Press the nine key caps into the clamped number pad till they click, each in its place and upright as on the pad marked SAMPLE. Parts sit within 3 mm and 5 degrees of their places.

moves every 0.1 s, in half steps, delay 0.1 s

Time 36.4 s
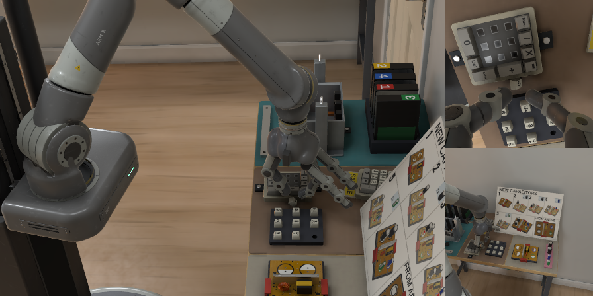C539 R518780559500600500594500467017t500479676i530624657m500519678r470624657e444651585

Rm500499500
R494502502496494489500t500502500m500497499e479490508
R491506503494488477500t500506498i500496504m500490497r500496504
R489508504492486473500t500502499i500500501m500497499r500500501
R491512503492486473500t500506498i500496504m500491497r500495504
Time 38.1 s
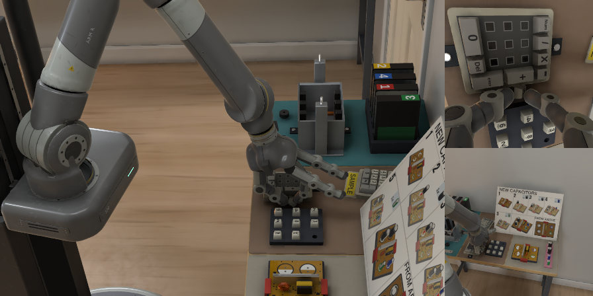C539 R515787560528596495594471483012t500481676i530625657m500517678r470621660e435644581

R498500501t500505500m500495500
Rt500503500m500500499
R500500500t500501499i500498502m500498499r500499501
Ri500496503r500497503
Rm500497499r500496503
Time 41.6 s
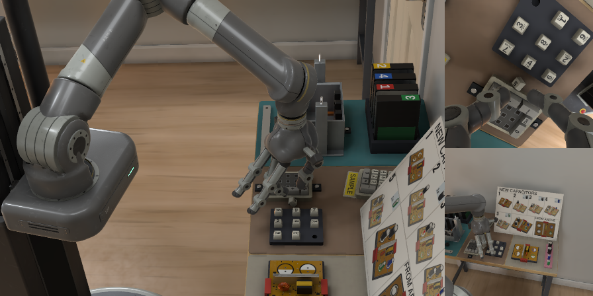C539 R517778560499600500410499456021t500477676i530618663m500521678r470623659e443683620

R503516501500570500500i500505496
R500520500500546500500i500504496
R499518498
R499512498500502500500
hold
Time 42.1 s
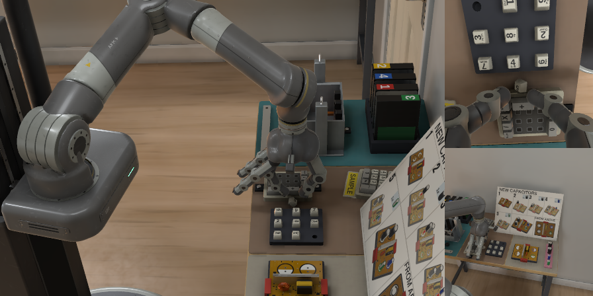C539 R517782561500600500402500520021t500477676i530623658m500521678r470623659e445696625

R500500500
hold
hold
R500504500
R501510502
R503512503
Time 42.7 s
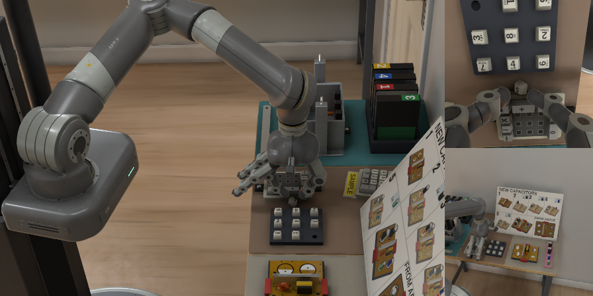C539 R517783561500600500402500519021t500477676i530624657m500521678r470623659e445696625

R507508502
R511504500
R516502498
R520502497
R520502497
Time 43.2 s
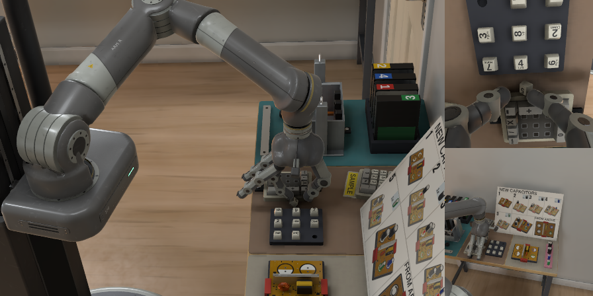C539 R521785561500600500402500519021t500477676i530624657m500521678r470623659e447698625

R520502497
R520502497m500500501
R520500497
R520498497
R523502498m500499500
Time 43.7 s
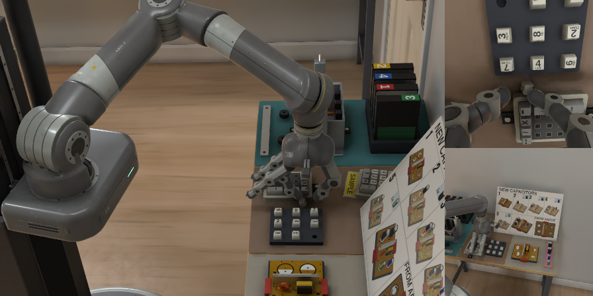C539 R526785560500600500402500519022t500477676i530624657m500522678r470623659e451699622

R521502499
R516496498
R508492499
R495486498499496498500m500498499
R479482495500488500500m500499500
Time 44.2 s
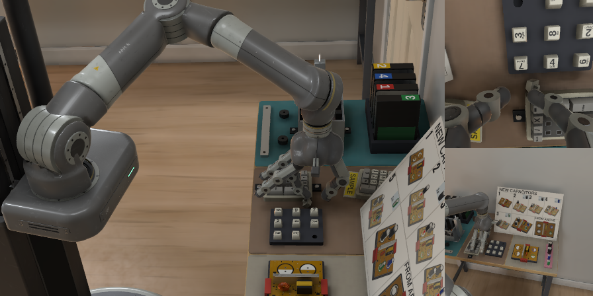C539 R530783560500600500402500518021t500477676i530624657m500521678r470623659e454699620

R470486494500482500500e483480506
R466494493500482500500
R471500496500488500500
R482502498
hold
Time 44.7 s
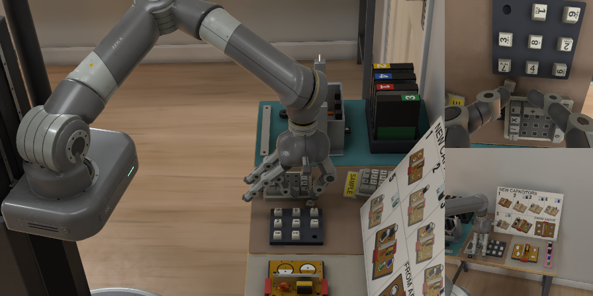C539 R522781558500600500400500505021t500477676i530624657m500521678r470623659e449694622

hold
R502500499m500501500
R510502498506508500500t500499500m500502500
R520504497512518498500
R522510496515520499500
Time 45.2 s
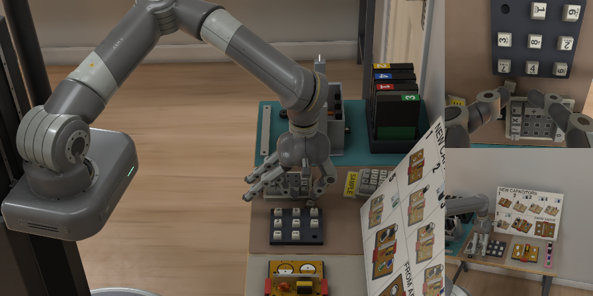C539 R524782558500600503401500510022t500476676i530624657m500522678r470623659e450694621

R516516498513518500500t500499500
R509520501508510499500
R502522499
R500522500
R500518500
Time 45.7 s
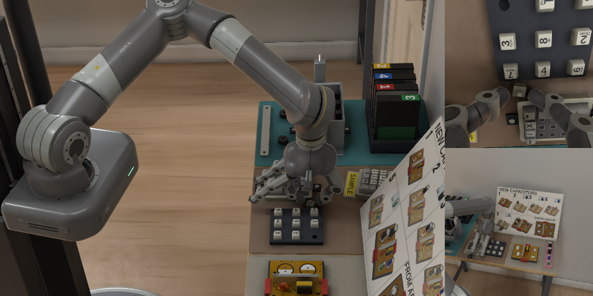C539 R527787558501599510402499520024t500475676i530624657m500523678r470623659e456696617

R500510500499502498500
hold
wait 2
R497502499
Rt500499501
hold
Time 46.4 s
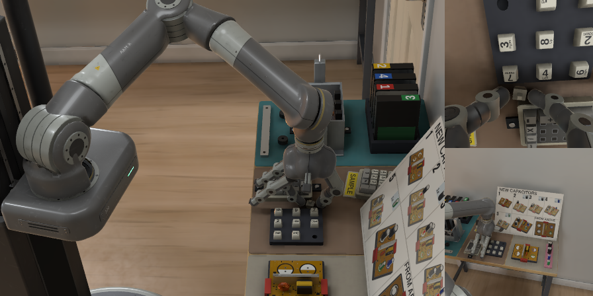C539 R527788558503599510402500521023t500476676i530624657m500522678r470623659e456697618

hold
Rt500505500m500495500r500502498
hold
Rt500505500m500495500
Rt500506500m500495500
Rt500506500m500495500
Rt500507500m500498500
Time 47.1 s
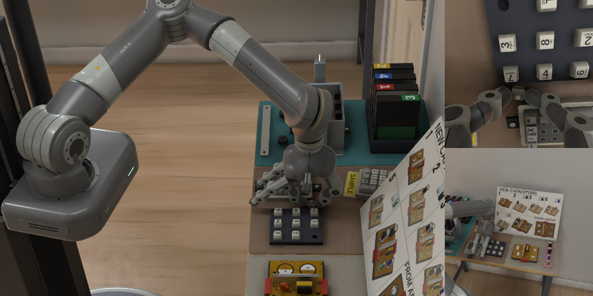C539 R527788558503599510402501521016t500478676i530624657m500517678r470622660e455697618

Rt500504498i500498502m500496498r500502498
R496504501i500495505r500499500
R496502501t500505498i500493505m500493498r500498501
R498498501i500494505r500499501
R498488501
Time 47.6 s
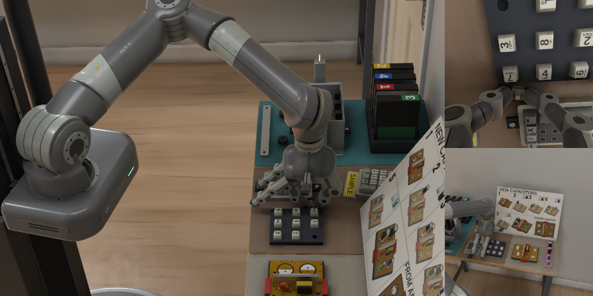C539 R527788558503599510402501521013t500479676i530620661m500516678r470617663e455697618

R500478500i500496503m500494498r500502498
R499470496496498501500
R501460491490496502500t500503499
R503462484480494503500i500498501r500497502
R502476476470492505500t500504500i500511492m500498501r500507494
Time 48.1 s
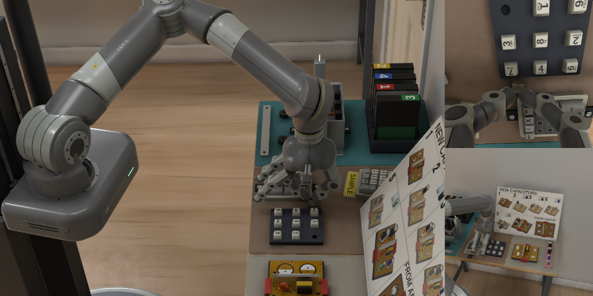C539 R526781557502600507402501520003t500484675i530614665m500510677r470618663e453694618

R503490469462490506500
R504494464454488508500t500503501m500498501e482568537
R503496463452486507500t500504501m500497501e480580537
R503500467460488506500t500499500m500499500
R501500485478494504500t500503499i500499501m500495498r500497502
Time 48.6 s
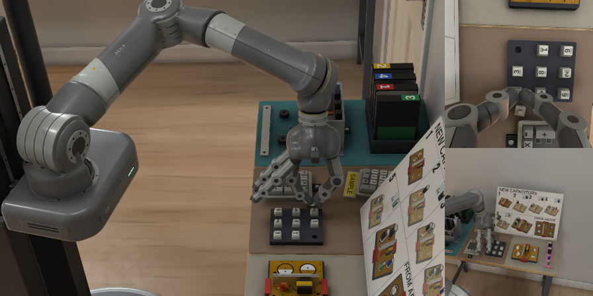C539 R527777548497595470400500509000t500488676i530624658m500509678r470624657e449707626

Rt500503499i500497502m500494498r500494505
R500500500t500504499i500496503r500494505
R499498498502500499500
R495490493506500498500t500500499i500501500m500500499r500501500
R489484487512500498500t500494499i500504497m500507499r500505496
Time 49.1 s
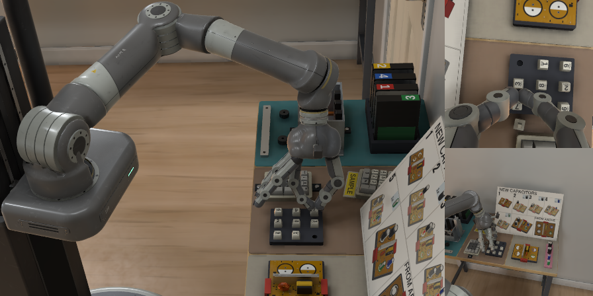C539 R527777545497592461400499506000t500488676i530620661m500508679r470618662e448711628

R481484477518502498500t500491500i500505496m500510500r500506495
R476490470525502497500m500509500
R472498465527502499500
R472504464527500499500
R472510465527500499500
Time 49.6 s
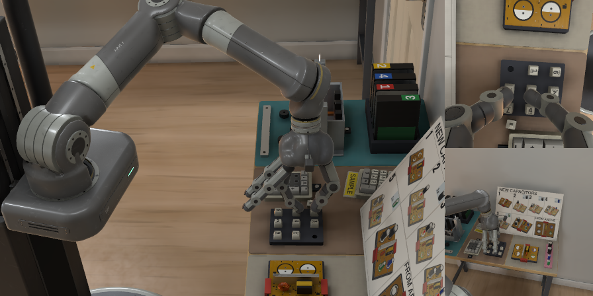C539 R523774540499597477400500507013t500480676i530624657m500517678r470624658e451698621

R476516468525502499500m500501500
R483518476519502499500
R488520485513502500500
R493518494
R497514499502500499500
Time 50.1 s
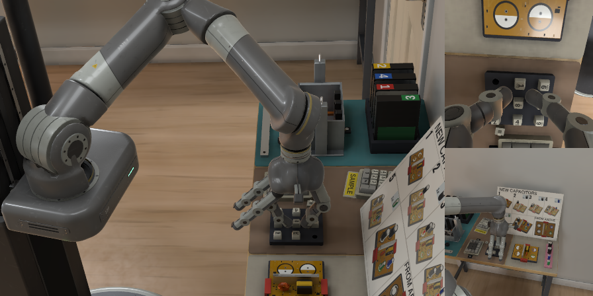C539 R516779533500600499400500508016t500479676i530625657m500519678r470624657e459687610

hold
hold
R499502498
R499514498
R499524498
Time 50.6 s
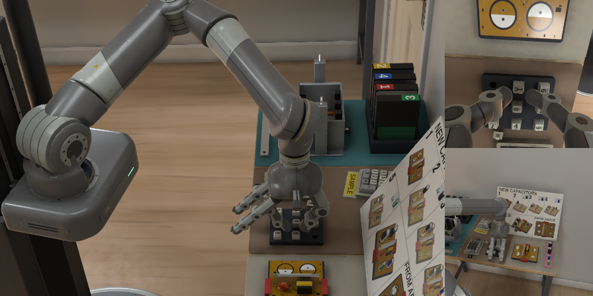C539 R516781532500600500400500508016t500479676i530625657m500519678r470624657e459688610

R500522500
R500516500
R500508500
hold
hold
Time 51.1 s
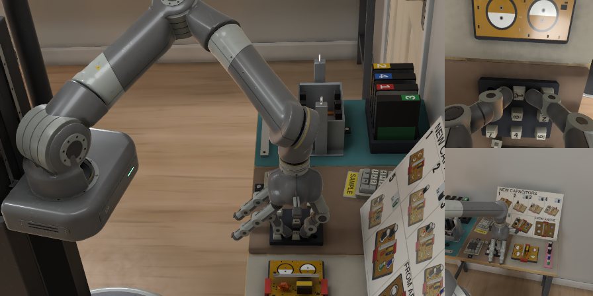C539 R516785532500600500400500508016t500480676i530625657m500519678r470624657e461691610

hold
R500502500t500499500
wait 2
Rt500504500m500495500
hold
Rm500495500
Rt500501500m500499500
Rt500502499i500498502m500496498r500498502
Ri500496503r500496504
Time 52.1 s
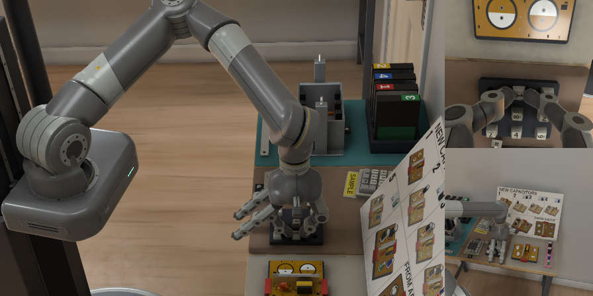C539 R516785532500600500400500508011t500482676i530625657m500516678r470624657e461691610

R497498499t500503499i500495504m500495498r500495504
R497494499i500496503m500496499r500496503
R500494500i500494505r500497503
Ri500494505r500495504
hold
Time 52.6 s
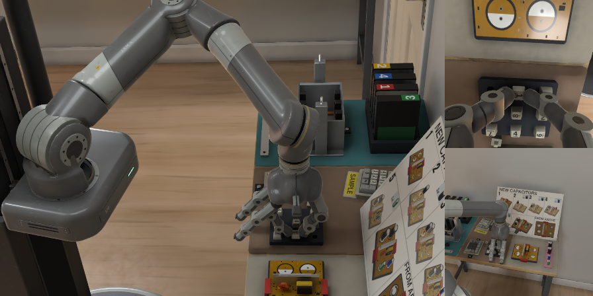C539 R516784532500600500400500508010t500482676i530617663m500515678r470619662e460690610

R500498500i500498501r500498502
hold
R500494500
R500484500i500499500r500502498
R500472504500486500500
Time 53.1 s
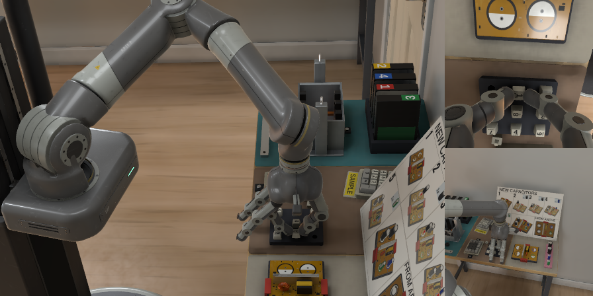C539 R516783532500600500400500508010t500482676i530614665m500515678r470616665e460690610

R499466513500462500500
R497472527500438500500r500498502
R496488540500416500500r500496503
R493498551500404500500r500497502e458446496
R494500560500402500500r500501499e457448494
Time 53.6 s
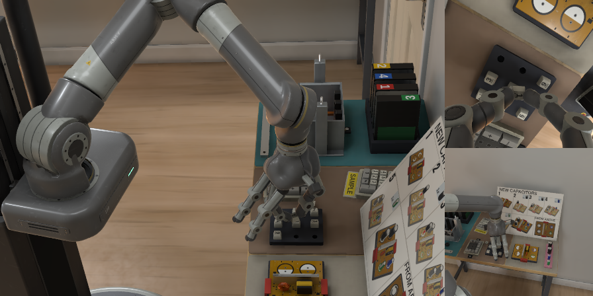C539 R515777539500600500411500455010t500482676i530612666m500515678r470615665e453678609

R493500562500402500500r500499500e458448490
R494498560500402500500e460448485
R494498560500402500500e463450482
R493500562500400500500e466454476
R493500562500402500500e469458473
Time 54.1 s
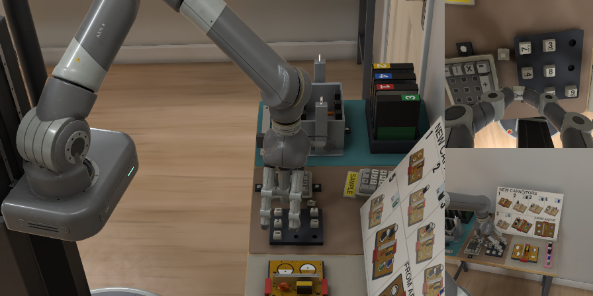C539 R514777556500600500485500401010t500482676i530612666m500515678r470613666e442663605

R494498560500402500500e473460472
R494498560500402500500e479464472
R493500562501402502500e483468470
R494500560501402502500e485474471
R494500553500402500500e490476472
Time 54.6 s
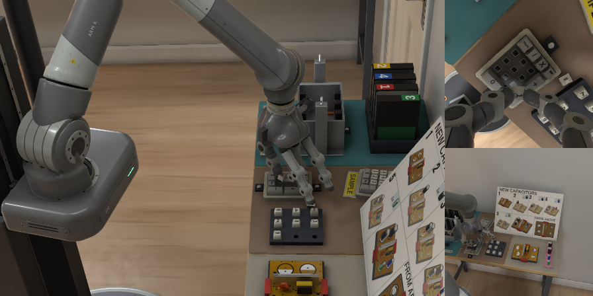C539 R512777573500600500573500431010t500482676i530612666m500515678r470613666e435653598

R495502544502412499500e495480474
R497506531502428499500
R498514518500452500500
R499518509500480500500
R500516500
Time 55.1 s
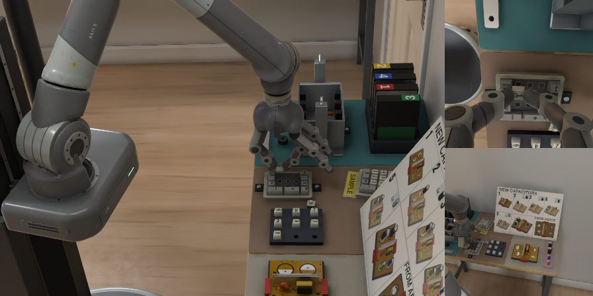C539 R511779583500600500600500491010t500482676i530612666m500515678r470613666e434649592

R499512498
hold
hold
R500500500
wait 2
R500500500500498500500t500501500m500498500
Rt500501500m500499500
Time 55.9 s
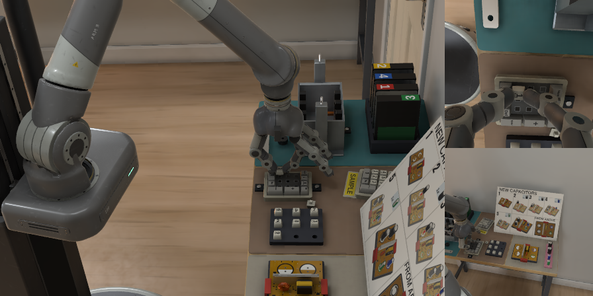C539 R511782582500600500600500491010t500482676i530612666m500515678r470613666e435650592

Rt500498500m500501500
Rt500497500m500503500
Rt500496500m500504500
Ri500502499m500504500r500501499
Ri500507496r500506495
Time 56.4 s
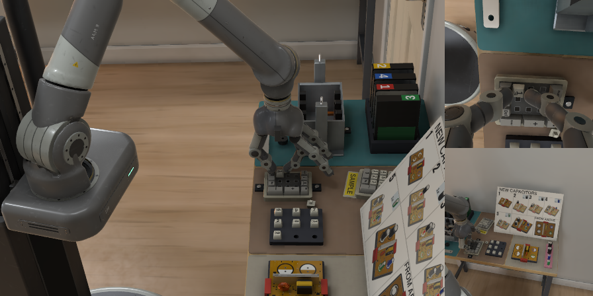C539 R511782582500600500600500492015t500479676i530612666m500518679r470613666e435650592

Ri500507495r500508495
hold
Ri500503497
Ri500503497
Ri500506495
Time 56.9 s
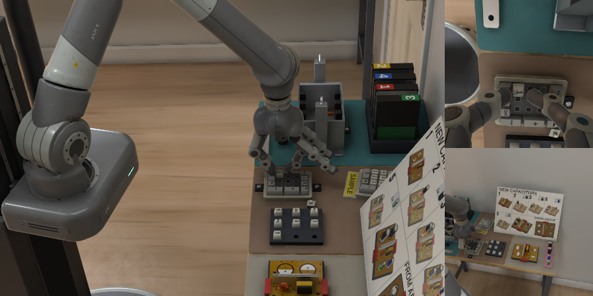C539 R511782582500600500600500492020t500478676i530616664m500521679r470621661e435650592

hold
R500498500501500497500i500506495
R499494498499502492500
R509492497499502485500i500505496r500502498
R531492497498500484500i500504496r500505496
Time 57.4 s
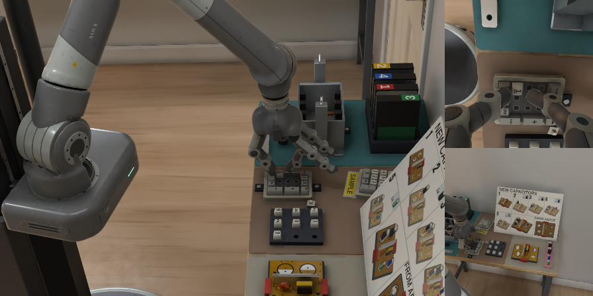C539 R511781582504600500599496491020t500477676i530621661m500521679r470620662e434649592

R535504496498500488500
R518526498500500494500
R504530499r500504496
R502528499
Rt500497502
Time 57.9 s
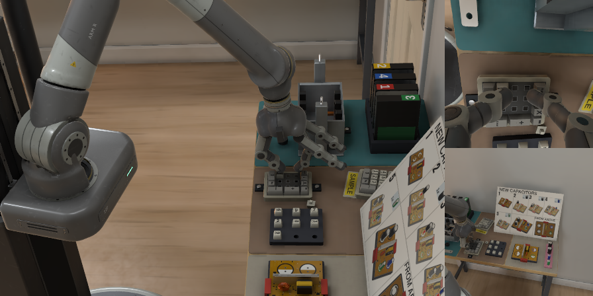C539 R516782582511599500599489491017t500480674i530624657m500521679r470622659e435649592

Rt500496503r500503497
Rt500495504r500503497
R504512499499498498500t500496503m500496499
R506492498499498503500t500502501i500497503m500488496r500502498
R502478489501500508500t500509497i500493506m500479491r500499501
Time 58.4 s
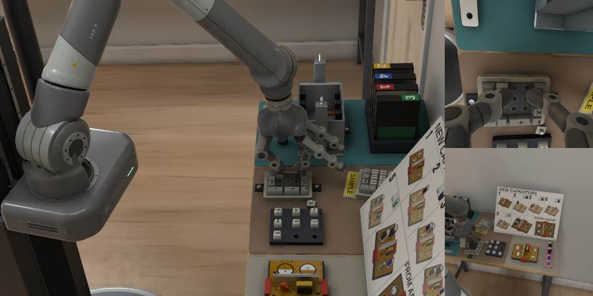C539 R517781582510600499599490492016t500479675i530624657m500519678r470620661e435649592

R495474474501500515500t500500501i500501499m500502501r500505496e511498490
R488480449501500515500r500505496e515496482
R478494423r500505496e510488469
R471498404r500503497e504480458
R470500400t500499500m500502500e503480456
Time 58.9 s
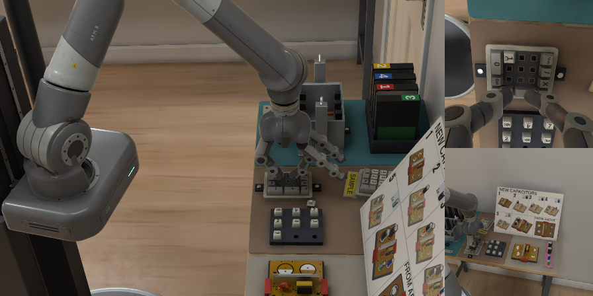C539 R514777571500600500600500491013t500480676i530624657m500517678r470623658e437648587

R475506415r500502498e508488463
R482518439r500504497e515500477
R489520464
R497512486r500502498
hold
